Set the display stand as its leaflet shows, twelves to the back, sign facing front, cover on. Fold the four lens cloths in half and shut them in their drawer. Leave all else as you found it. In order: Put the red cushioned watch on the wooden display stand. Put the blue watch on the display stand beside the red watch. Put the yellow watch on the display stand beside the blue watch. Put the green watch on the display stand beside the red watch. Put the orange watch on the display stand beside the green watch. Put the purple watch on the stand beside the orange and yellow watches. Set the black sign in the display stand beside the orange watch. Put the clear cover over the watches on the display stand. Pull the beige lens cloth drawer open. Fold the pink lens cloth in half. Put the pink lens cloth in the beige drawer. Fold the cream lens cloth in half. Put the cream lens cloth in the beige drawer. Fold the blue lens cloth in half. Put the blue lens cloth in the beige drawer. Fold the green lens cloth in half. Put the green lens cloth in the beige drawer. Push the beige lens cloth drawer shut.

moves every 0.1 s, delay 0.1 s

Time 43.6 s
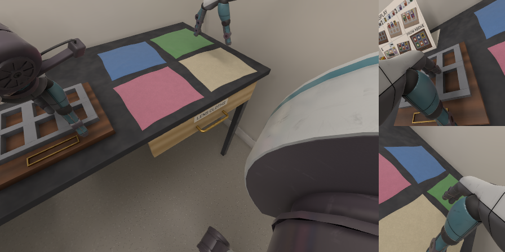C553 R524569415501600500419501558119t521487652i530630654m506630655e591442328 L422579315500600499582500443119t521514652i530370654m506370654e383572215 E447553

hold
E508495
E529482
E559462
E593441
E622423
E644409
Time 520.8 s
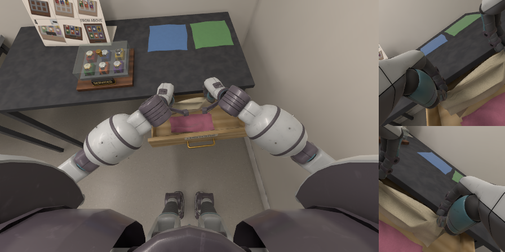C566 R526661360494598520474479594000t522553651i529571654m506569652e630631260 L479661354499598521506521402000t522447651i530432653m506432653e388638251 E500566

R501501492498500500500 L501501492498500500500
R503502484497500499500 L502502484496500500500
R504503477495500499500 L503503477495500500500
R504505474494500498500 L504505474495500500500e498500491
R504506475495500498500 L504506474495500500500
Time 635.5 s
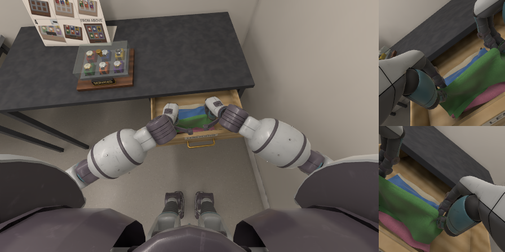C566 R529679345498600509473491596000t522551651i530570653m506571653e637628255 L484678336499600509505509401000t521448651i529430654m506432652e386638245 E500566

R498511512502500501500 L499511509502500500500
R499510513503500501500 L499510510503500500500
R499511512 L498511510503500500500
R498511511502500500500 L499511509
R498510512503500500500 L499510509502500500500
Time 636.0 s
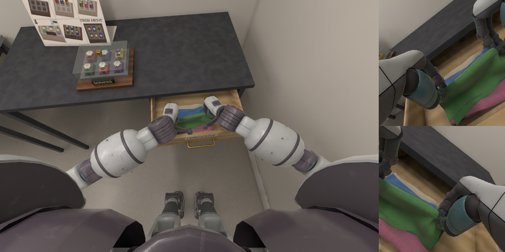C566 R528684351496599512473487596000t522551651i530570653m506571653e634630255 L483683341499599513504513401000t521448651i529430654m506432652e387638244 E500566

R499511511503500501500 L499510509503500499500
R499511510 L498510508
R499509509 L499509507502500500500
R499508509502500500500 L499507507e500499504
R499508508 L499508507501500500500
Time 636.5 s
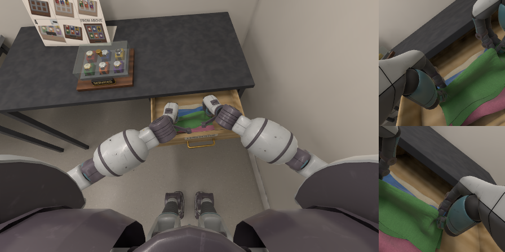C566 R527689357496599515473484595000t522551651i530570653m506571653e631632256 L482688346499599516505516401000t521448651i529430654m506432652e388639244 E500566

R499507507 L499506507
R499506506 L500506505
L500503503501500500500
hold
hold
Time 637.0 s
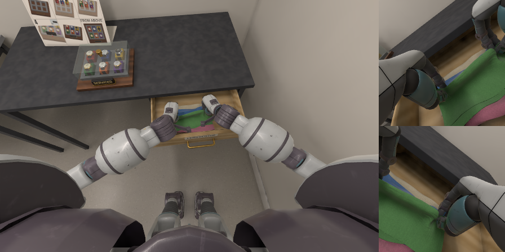C566 R527692359496599516473483595000t522551651i530570653m506571653e629633257 L482691348499598517505517402000t521448651i529430654m506432652e389639245 E500566

hold
R500501501502500501500 L499500500501500500500t502488496i500512496
R500501501503500501500 L499501501502500500500t502490497i500511497m501501500
R500502500503500501500t501509497i499492498 L500502502503500500500t501494498i500508497m501500500
R500501501504500501500i500493498m500497499 L500502502504500500500t500501500i500502499m500498501
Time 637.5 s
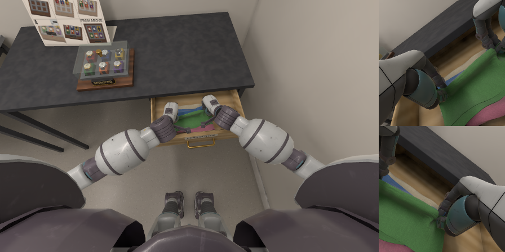C566 R527693360495598519474480594000t522551651i530570653m506571653e629634256 L481691349499598519504519402000t521449652i530431655m506432653e388639245 E500566

R500502501504500501500t500505499i500495499m500498500 L500501502505500500500t500508502i500496500m500495502
R500501501505500501500t500497501i500501500m500501501 L500501502505500500500i500497500m499497502
R500500501505500501500t499491502i500506501m500505501e499502494 L500500502505500500500t500510501i500493500m500495501
R500500502504500501500t499492502i500504501m499503501 L499500502504500500500t500503500i500498500m500499500
R500500502504500501500t500491501i500506500m499505500 L499500502504500500500t500504500i500497500m500496500
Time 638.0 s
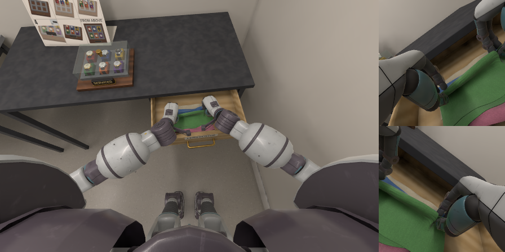C566 R527693361493596526474473593008t521545653i530573654m506574654e628635252 L482691350499596527504527404012t521458653i530426654m506426655e389640242 E500566

Rm500503500 L499500502503500500500t500503500i500497500m500496500
R500501500502501500500 L500500501502500500500
Rt500499500
hold
L500500500
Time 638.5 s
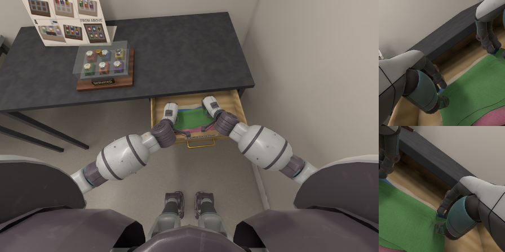C566 R527693361492595530475469592019t521538653i530578654m506577655e628636250 L481691351499595531504531405019t521462653i530423654m506422655e389640241 E500566

R500499500
R500497500 L500497499
R500494499 L500493499
R500490498 L500489498
R501486498 L500486498
R501484498 L500484498e496496504
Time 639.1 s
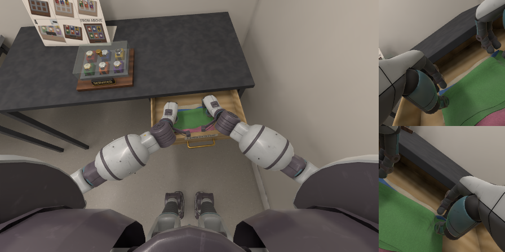C566 R527690361492595530475469592019t521538653i530578654m506577655e628635250 L481688350499595531504531405019t521462653i530423654m506422655e388640241 E500566

R500484497t500501500 L500483497t500501500i500499500m500499500e495496505
R499480495t500503500m500499500 L498479496e493495503
R499476492501500501500t500506498i500498499m500498499 L495474493i500499500e491494500
R498469491502500501500t500501500i500498500m500499500 L493469493t500502500i500498500m500498500e489492501
R498471487502500500500t500502500i500499500m500499500 L493471491e489492501
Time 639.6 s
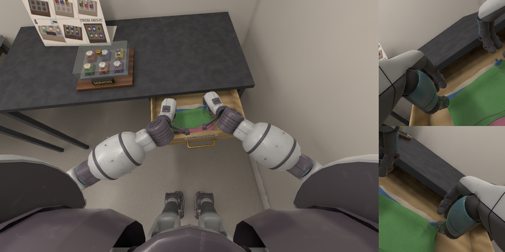C566 R526679358491595531475468591014t522542652i530577654m506576654e631633250 L480676348499595531504531405021t521462653i530421654m506421655e385637242 E500566

R497476480503500500500t500497501i500502501 L492478492t500505500i500495500m500496500
R498482472503500501500t500501501i500499501m500497500e508496481 L492486494501500500500t500501500i500499500m500499500
R498490462503500501500t501500500i500501500m500499500e509496473 L492493494t501504500i500496500m500496500
R498494457503501500500t501507498i500496499m500498499e507497467 L492494494501501500500t501501500i500499500m500499500
R498496455503501500500t500502500i500497500m500498500e504498462 L491495494501501501500t500505500i500495500m500495500
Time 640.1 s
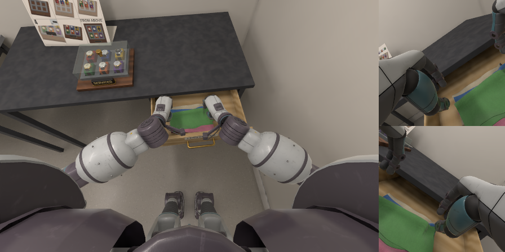C566 R526669344490593536476463590013t522542653i530576654m506574654e636631242 L476668344499595532504532405030t521467653i530417654m506417655e380634240 E500566

R498497455503501501500t499502500i500497500m500497500e504497460 L491495494t500501500i500499500m500499500
R498501455503501501500t499500501i500496501e504496458 L491496494501500500500t500504500i500496500m500496500
R499502455503501500500t500502500i500498500m500499500e504494459 L492496494t500501500i500499500m500499500
R500504455503501500500t501508498i500494498m500497499e504491459 L492496494501500500500t500505500i500496500m500496500
R501506455503501500500t500501500i500497499m500498500e504489459 L491496494t500502500i500499500m500499500
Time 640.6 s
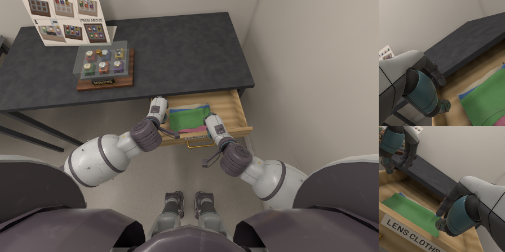C566 R526667321490591541478458588005t522546653i530571655m506571654e639629222 L472665341499594533503533406037t521470653i530413654m506413655e374629237 E500566

R501507455503500501500t500502501i500497501m500496501e504486459 L491496495501501500500t500504500i500496500m500496500
R500508456503500501500m500497501e503486460 L492498495t500501500i500499500m500499500
R501514461503501500500t500503500i500496500m500495500e500488464 L492499495t500504500i500496500m500496500
R501521468503501500500t500505499i500496499m500498499 L493499496501500500500t500501500i500499500m500499500
R501529476502501500500t501510496i500492497m500497498 L493498497t500504500i500496500m500496500
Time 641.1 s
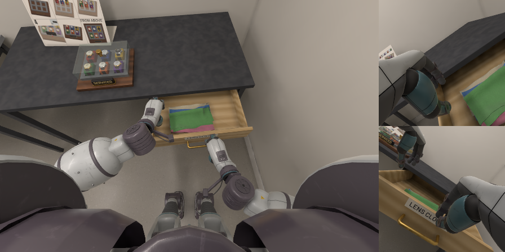C566 R527672300489588546480452586000t522550653i530566655m506565655e641622202 L467664338499594534502534406046t521475653i530409654m506409655e369625235 E500566

R502535481502501500500t501517494i499489496m500495498 L493500496501500500500t500501500i500499500m500499500
R501535488t502518493i499487495m500495498e491503488 L493499496t500505500i500496500m500496499
R501535494e492505494 L493499496501501500500t501502500i500499500m500499499
R500533499500501500500e492508499 L493499496t501504500i500496500m500496500
R500531502 L492499497t500501500i499499500m500499500
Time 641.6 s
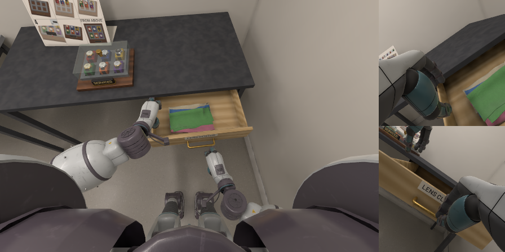C566 R528689293489587549481450584000t521553652i530565655m506562653e637622193 L464663336500593536501536407053t521479653i530405654m506405654e365621232 E500566

R499526504 L493500496501500500500t500504500i499496500m500496500
R500519507 L493499496t500502500i500499500m500499500
R499512507 L494499496t500505500i500496500m500496500
R499507506 L496499498t500507500i500494500m500493500
R500503503 L498500499t500509500i500490500m500490500
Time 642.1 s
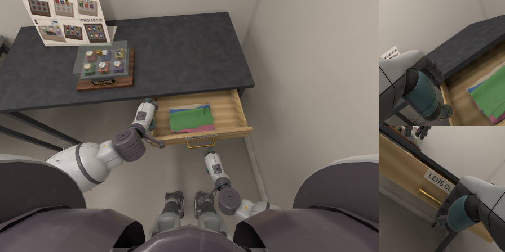C566 R527700296490586549482450584000t521553652i530565655m506562653e632626194 L460663334500593537501537407063t521484653i530401655m506401654e362617229 E500566

R500501501 Lt500511500i500489500m500489500
Lt500511500i500489500m500490500
R500500500 Lt500511500i500490500m500490500
Lt500511500i500490500m500489500
Lt500511500i500490500m500489500
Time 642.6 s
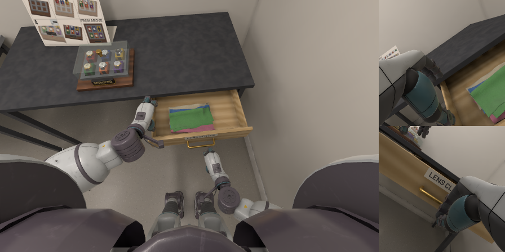C566 R527700296490587549481450585000t521553652i530565655m506562653e632627194 L460663334500593537501537407097t521500653i530383655m505384654e361617229 E500566

Lt500510499m500489500
Lt500507499i500495500m500492500
Li500495499
hold
hold
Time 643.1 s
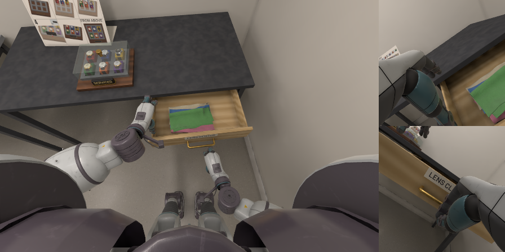C566 R527700296490587549481450585000t521553652i530565655m506562653e632627194 L460663334500593537501537407119t521513652i530370654m505370654e361617229 E500566

R498500502
R497500504
R494500506
R492501508500501500500
R491501510
R492500511500501500500
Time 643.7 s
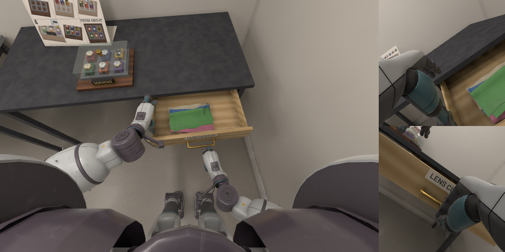C566 R525700299490587549482450585000t521553652i530565655m506562653e629629195 L460663334500593537501537407119t521513652i530370654m505370654e361617229 E500566

R495500512
R497500513
R498500517e498506513
R497500520e498507515
R497500524e496509517
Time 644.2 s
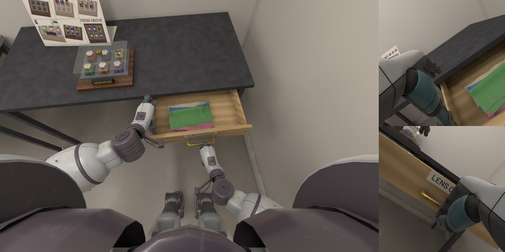C566 R522701305490586549483450585000t521553652i530565655m506561652e626633198 L460663334500593537501537407119t521513652i530370654m505370654e361617229 E500566

R496500525e495509517
R496500526
R496499527
R497501526
R497500526
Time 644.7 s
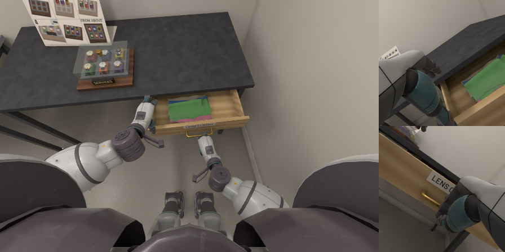C566 R520701318490586549483450585000t521553652i530565655m506561652e623638207 L460663334500593537501537407119t521513652i530370654m505370654e361617229 E500566

R497500526e496507520
R496500526e496507521
R496500526e495507521
R496500525e495507519
R497500526e495506520
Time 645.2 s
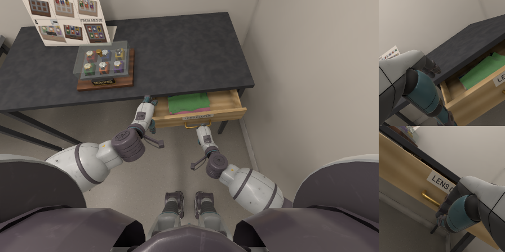C566 R518701330490587549483450585000t521553652i530565655m506561652e619642216 L460663334500593537501537407119t521513652i530370654m505370654e361617229 E500566

R496500526e494506520
R496499526e494505520
R496500525e494505520
R497500525e494504520
R497500525e494504520
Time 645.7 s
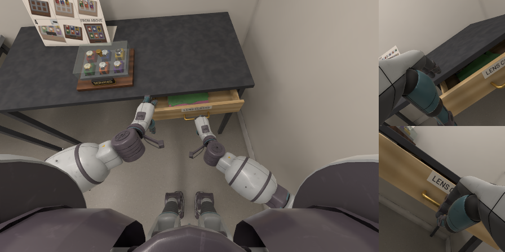C566 R516700343490586549483450585000t521553652i530565655m506561652e616645226 L460663334500593537501537407119t521513652i530370654m505370654e361617229 E500566

R497500522e495503518
R497500518
R498500515
R498500514500500501500
R498500513
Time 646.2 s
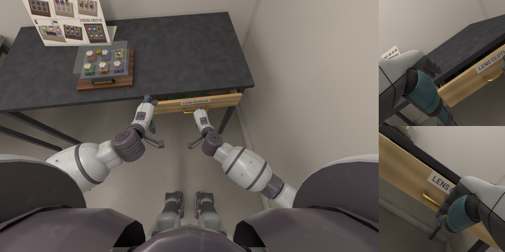C566 R514701353491587549483450585000t521553652i530565655m506561652e613646234 L460663334500593537501537407119t521513652i530370654m505370654e361617229 E500566

R498500512
R498500510
R499500507
hold
hold
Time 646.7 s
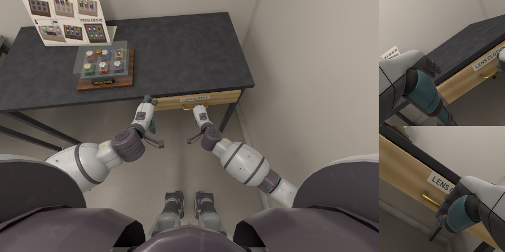C566 R513700359490586549483450585000t521553652i530565655m506561652e611647237 L460663334500593537501537407119t521513652i530370654m505370654e361617229 E500566

hold
R499500503
R499500506
R499500507
R499501507
R499501506
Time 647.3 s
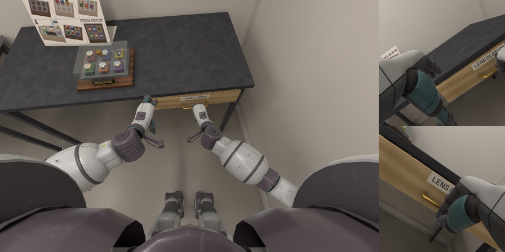C566 R513700361490586549483450585000t521553652i530565655m506560652e610648239 L460663334500593537501537407119t521513652i530370654m505370654e361617229 E500566

R499501505
R499501504
R499501504e501499507
R499501505
R500501505
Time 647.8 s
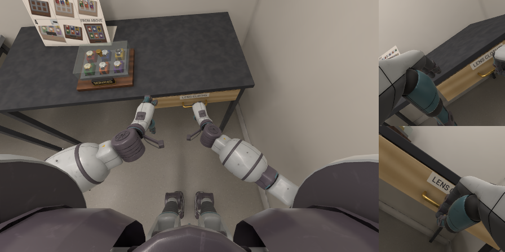C566 R512700363490586549483450585000t521553652i530565655m506561652e609648241 L460663334500593537501537407119t521513652i530370654m505370654e361617229 E500566

hold
hold
R500501502
R500501503
R500501504
R500501504
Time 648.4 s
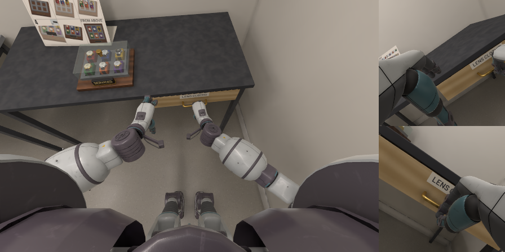C566 R512700364490586550483449585000t521553652i530565655m506559652e609648242 L460663334500593537501537407119t521513652i530370654m505370654e361617229 E500566

hold
hold
R501501499
R502501494
R503500486
R504500480t502516494
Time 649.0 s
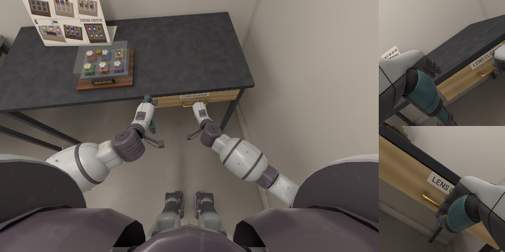C566 R513700362490586549483450585000t521553652i530565655m506561652e610648241 L460663334500593537501537407119t521513652i530370654m505370654e361617229 E500566

R505498478t502510496i500492496m500501500
R506496479499499500500t501502499i500497498m500504501e513494489
R506494481498499499500t500493501i500505500m500509502e516492492
R507493482498499499500t500495501i500502500m500505502e515492492
R507493482t500493501i500505500m500506501e514492491
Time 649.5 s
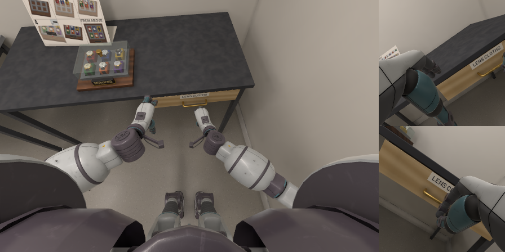C566 R515698352490587548482451585000t521550653i530568654m506568654e615645234 L460663334500593537501537407119t521513652i530370654m505370654e361617229 E500566

R507493482498499500500t500497500i500502500m500502500e515491492
R507492482t500494500i500505500m500505500e515491492
R508492483498499500500t500498500i500501500m500502500e515491492
R507494484498499499500t500495500i500504500m500504500
R506493486498499499500t500498500i500502500m500502500
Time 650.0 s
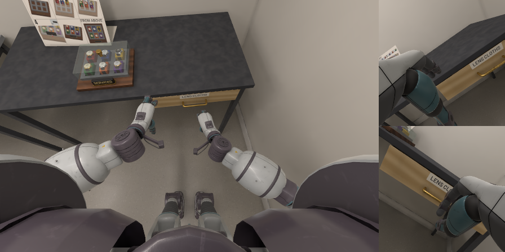C566 R520694342489589545480454587009t521543653i530572654m506573654e623640230 L460663334500593537501537407119t521513652i530370654m505370654e361616228 E500566

R505494487t500495500i500505500m500505500
R505493488499499500500t501498500i500502500m500502500
R505494489499499500500t501496500i500505500m500504500
R505494489498499500500t500498500i500502500m500502500
R506495489t500495500i500505500m500505500
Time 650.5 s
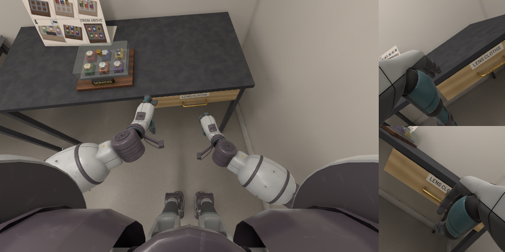C566 R522691336489590543478456587019t522538653i530578654m506578654e629637226 L460663334500593537501537407119t521513652i530370654m505370654e361616229 E500566

R505494489499499499500t500498500i500502500m500502500
R505494489499499499500t500495500i500504500m500505500
R505494489498499500500t500498500i500502500m500502500e511491499
R505494489t500495500i500505500m500505500e511491499
R505494489t500498500i500502500m500502500
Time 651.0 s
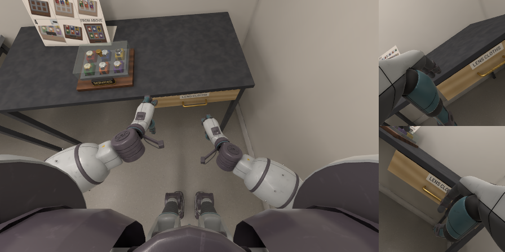C566 R525688330489591540477459588029t521533653i530583654m506583654e634633224 L460663334500593537501537407119t521513652i530370654m505370654e361616229 E500566

R505494488499499499500t500495500i500504500m500504500
R505494489498499499500t500498500i500502500m500501500
R504495492t500495500i500505500m500504500
R503497494t500493500i500507500m500507500
Rt500490500i500509500m500510500
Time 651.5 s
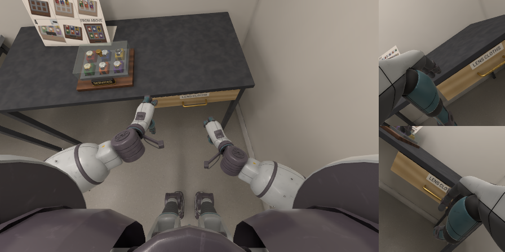C566 R528685324489592538476461589041t521528653i530589654m506588654e639628223 L460663334500593537501537407119t521513652i530370654m505370654e361616228 E500566

Rt500489500i500510500m500511500
R500500500t500489500i499511500m500511500
Rt500489500i499511500m500511500
Rt501489500i500511500m500511500
Rt501489500i500511500m500511500
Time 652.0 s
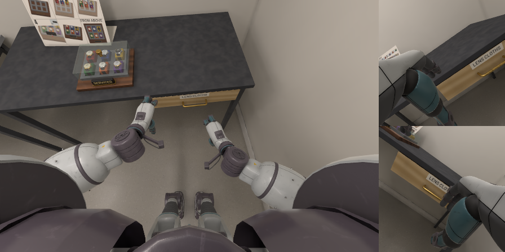C566 R528685324489592538476461589075t521511653i530606654m506606655e639628222 L460663334500593537501537407119t521513652i530370654m505370654e361616228 E500566

Rt500489500i500511500m500510500
Rt500489500i500510500m500510500
Rt500489500i500507501m500511500
Rt500489499i500509500m500511500
Rt500492499i500508499m500509500
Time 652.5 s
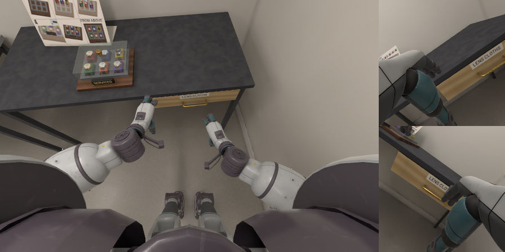C566 R528685324489592538476461589110t521492653i530623655m505623655e639628222 L460663334500593537501537407119t521513652i530370654m505370654e361616228 E500566

hold
hold
hold
hold
hold
